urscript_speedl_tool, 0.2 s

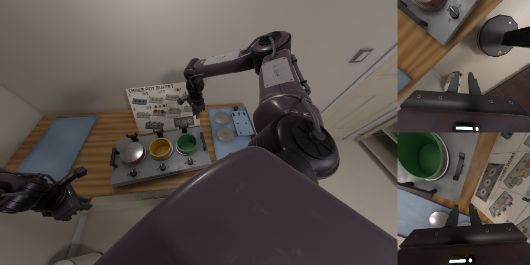R -15 589 533, 0 100 -1, -57 0 82, 24. L -407 542 61, 0 100 0, 75 0 -66, 20. Base. Head -45 55. Camera 759, 0 82 57, 100 0 0

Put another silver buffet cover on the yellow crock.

speedl(in_tool([-0.287, -0.015, 0.075, 0.00, 0.00, 0.00]), a=5) # right
rq_move(200) # right
speedl(in_tool([0.000, 0.000, 0.000, 0.00, 0.00, 0.00]), a=5) # left
rq_move(209) # left
set_base([0.000, 0.000, 0.00])
set_head([0.00, 0.00])
